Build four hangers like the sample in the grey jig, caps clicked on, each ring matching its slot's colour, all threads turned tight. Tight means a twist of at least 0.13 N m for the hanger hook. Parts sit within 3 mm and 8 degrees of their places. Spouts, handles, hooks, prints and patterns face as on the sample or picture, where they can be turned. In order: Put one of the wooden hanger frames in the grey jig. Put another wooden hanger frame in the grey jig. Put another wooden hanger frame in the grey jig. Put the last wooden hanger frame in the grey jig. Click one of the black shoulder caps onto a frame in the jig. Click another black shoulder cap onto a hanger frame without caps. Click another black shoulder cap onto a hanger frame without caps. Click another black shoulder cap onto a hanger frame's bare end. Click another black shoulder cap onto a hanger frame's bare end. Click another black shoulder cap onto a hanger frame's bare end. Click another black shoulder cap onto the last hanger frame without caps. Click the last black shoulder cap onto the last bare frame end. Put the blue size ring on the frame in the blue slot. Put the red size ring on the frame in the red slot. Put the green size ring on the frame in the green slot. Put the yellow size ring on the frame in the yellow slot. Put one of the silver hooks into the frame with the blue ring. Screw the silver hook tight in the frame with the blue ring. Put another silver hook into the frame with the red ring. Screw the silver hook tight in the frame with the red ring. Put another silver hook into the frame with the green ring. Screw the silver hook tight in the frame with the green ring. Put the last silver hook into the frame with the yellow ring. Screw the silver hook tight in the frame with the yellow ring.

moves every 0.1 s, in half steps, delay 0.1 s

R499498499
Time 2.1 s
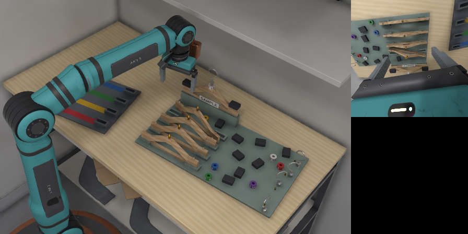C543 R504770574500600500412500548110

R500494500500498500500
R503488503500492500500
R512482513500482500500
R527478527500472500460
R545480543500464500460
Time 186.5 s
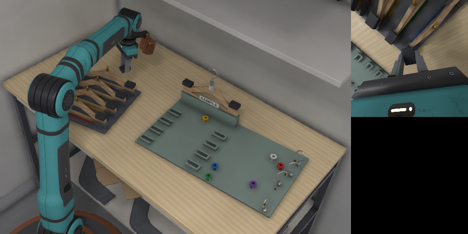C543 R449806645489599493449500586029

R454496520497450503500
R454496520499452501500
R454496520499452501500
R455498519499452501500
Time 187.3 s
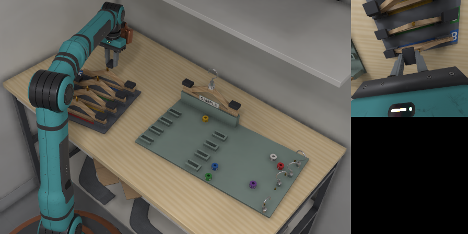C543 R434806652493599486411501545029

R457498521497450503500
R458498519499450501500
R458498519499450501500
R458500519497450500500
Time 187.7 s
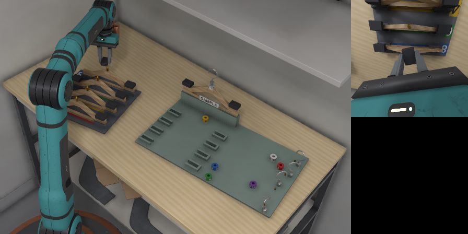C543 R427806656497598482402500518029

R459500521497450500500
R461502519497452500500
R461502519497452500500
R462502518497452500500
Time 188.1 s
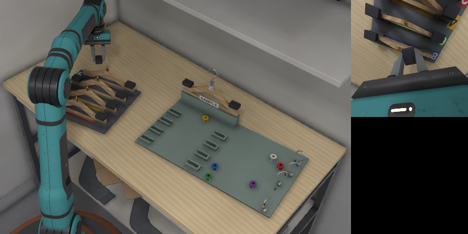C543 R420807660502598481401500489029

R462504518497450500500
R465504518499450499500
R465506518500450500500
R467508517500450500500
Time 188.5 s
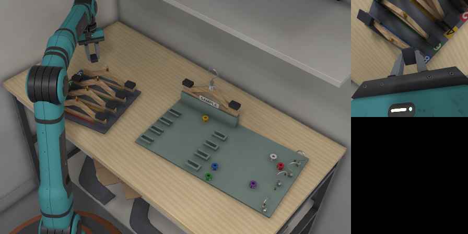C543 R414808663508598480408500462029

R468510515499450499500
R471512516499450499500
R472514514499450499500
R477518513499450499500
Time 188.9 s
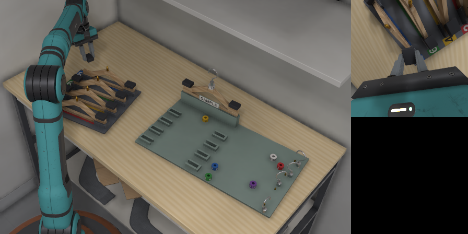C543 R409810666514598483422500437029

R480522510499452499500
R485524508499456499500
R491522505499464499500
R494516503499474499500
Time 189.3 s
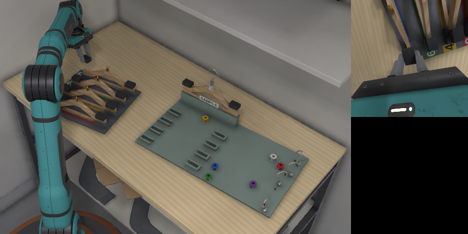C543 R405814669519597487443500418029

R499508501
hold
R500498497500498500500
hold
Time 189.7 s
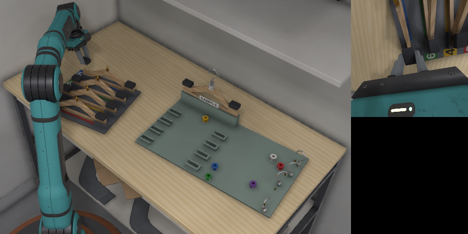C543 R404816669521597488452500412029

hold
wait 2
R503498497
R504498496
hold
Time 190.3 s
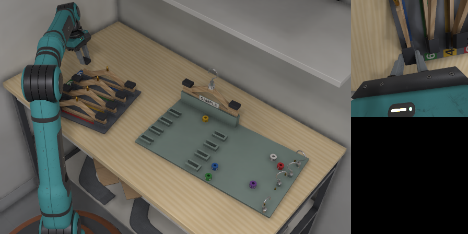C543 R404816669522597488453500412029

hold
hold
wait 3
R503508497
R503520497
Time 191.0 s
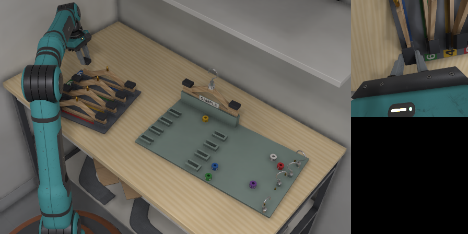C543 R405816669522597488453500412029

R503536497
R501546499
R501544499
R501536499
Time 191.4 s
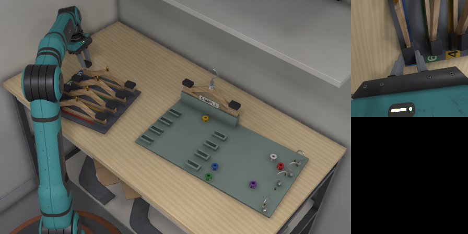C543 R405822669522597488453500412029

R503532497
R502532496
R502534496
R503534497
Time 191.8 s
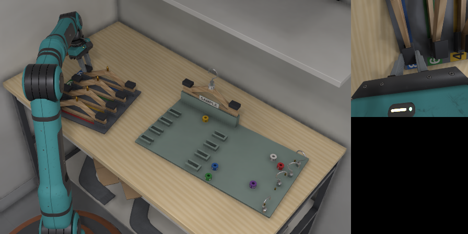C543 R405827669522597488452500412029

R503534497
hold
hold
hold
hold
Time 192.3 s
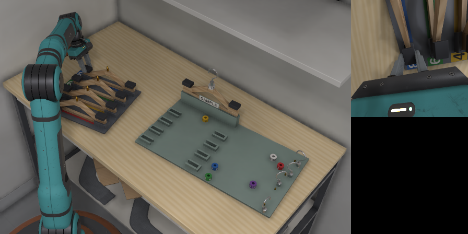C543 R405827669522597489452501412029

R503524497
R500512497
R500500497
R499490499
R499488499
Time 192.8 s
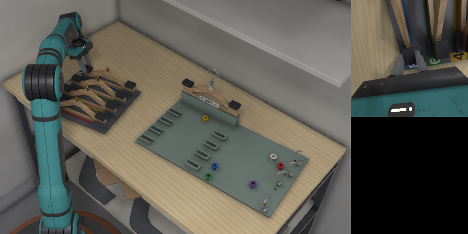C543 R405827669522597488452500412029

hold
hold
hold
hold
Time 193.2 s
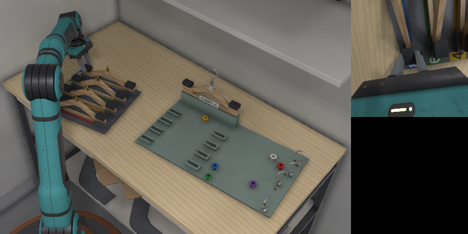C543 R405826669522597488453500412029

hold
hold
R500490497
R500484497
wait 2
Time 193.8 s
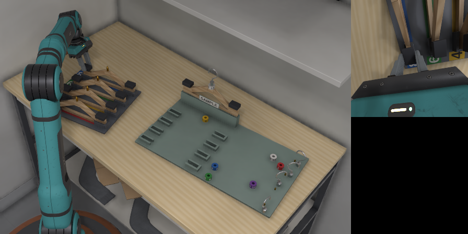C543 R405825669522597488453500412029

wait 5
R503490497
R503480497
R500466497
R500456497
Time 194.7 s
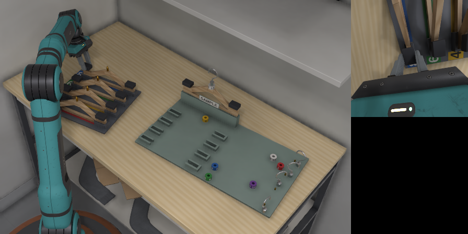C543 R405824669522597488453500412029

R500456497
R500464497
R501476499
hold
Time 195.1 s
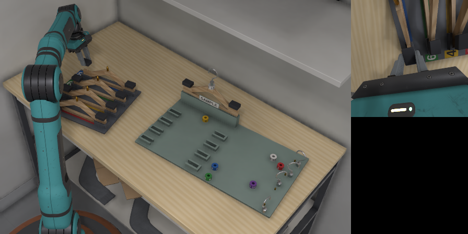C543 R405817669521597488452500412029

hold
hold
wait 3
R500506497
R500516497
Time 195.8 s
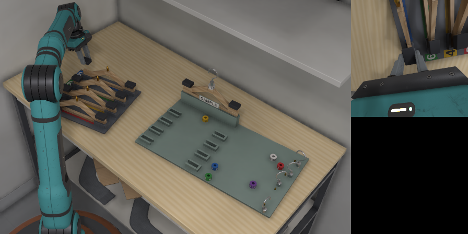C543 R405816669522597488453500412029

R502534496
R502544496
R501544499
R500536497
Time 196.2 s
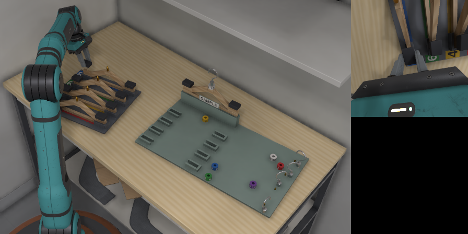C543 R405821669522597488453500412029

R500526497
R500518497
R501510499
hold
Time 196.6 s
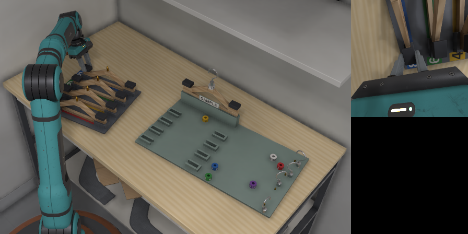C543 R405827669522597488453500412029

hold
hold
R500498497501500501510
R500498497501500501506
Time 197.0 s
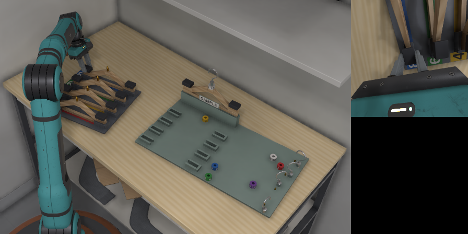C543 R405827669521597488453500412029

hold
hold
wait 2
R500496497501500501500
R500494497504500507500
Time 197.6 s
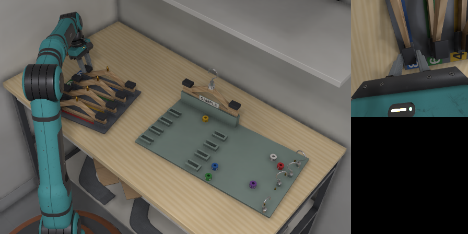C543 R405827669521597489452500412035

R500492497508500515500
R501492499512500522513
R500492497514500525500
R500494500516500526500
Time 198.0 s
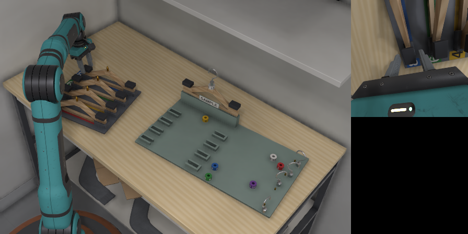C543 R405827669513599493453500412048

R499494499512500522500
R499496499509500516500
hold
hold
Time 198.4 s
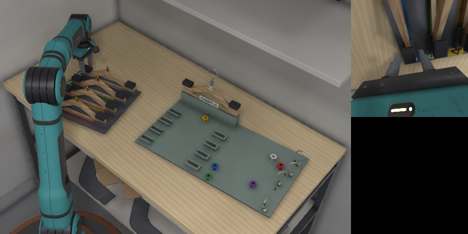C543 R405827669501600500452500412048

R501502499
R501506499
R500508497
hold
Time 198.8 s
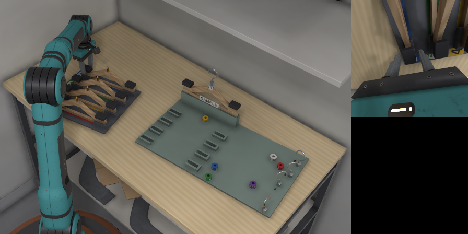C543 R405827669500600500452500412048

hold
hold
R501496499500500500460
R501496499500500500460
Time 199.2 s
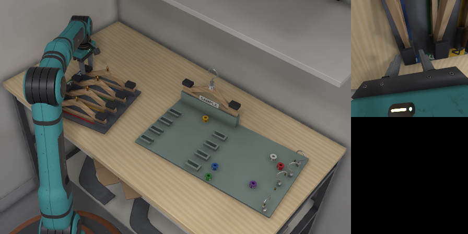C543 R405828669500600500452500412046

R501496499500500500465
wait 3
R500508497
R500520497
R502530496
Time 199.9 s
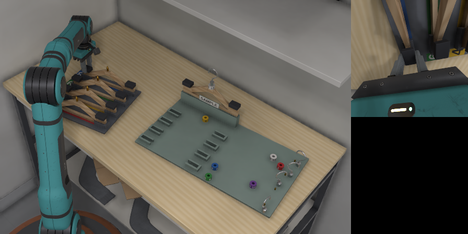C543 R405828669501600500452501412029

R502540496
R501542499
hold
hold
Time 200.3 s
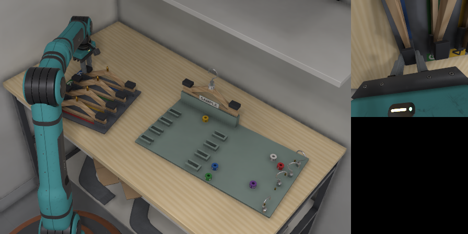C543 R405828669501600501452501412029

hold
hold
R501526499
R501512499
R500500497
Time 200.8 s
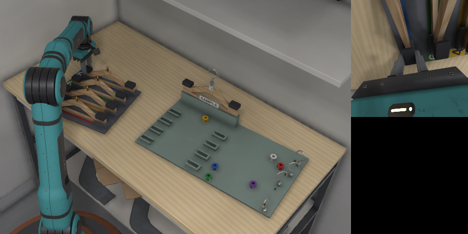C543 R405828669501600500452501412029

R502488496
R502486496
hold
R502488496
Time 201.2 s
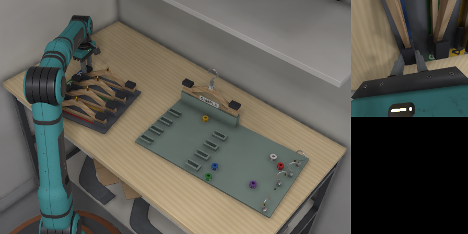C543 R405828669500600500452500412029

hold
hold
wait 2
R501500499
R501506499
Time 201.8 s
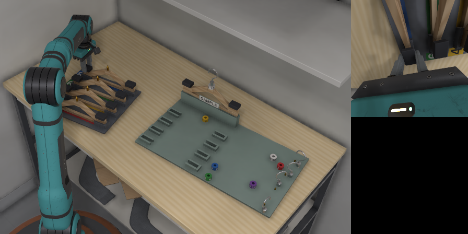C543 R405827669500600501453500412029

hold
R500504497499500499518
hold
hold
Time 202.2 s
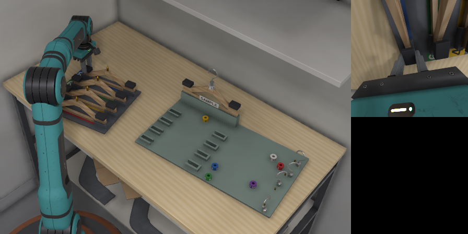C543 R405828669500600500452500412035

hold
hold
hold
R501482499
R504462496
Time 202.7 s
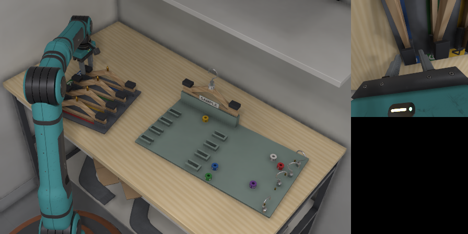C543 R405828669501600500452500412047

R512430486
R525408471
R549404450
R573418428501500501497
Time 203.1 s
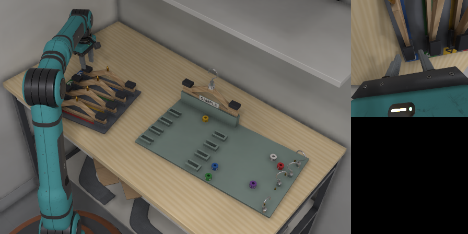C543 R407817667501600500452500412047

R592442411
R601462400
R605478396
R606488393
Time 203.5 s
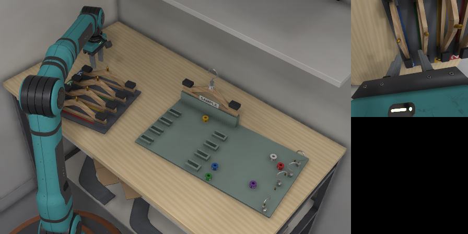C543 R422808653500600501453500412044

R607494395
R608498393
R608498393
R608498393
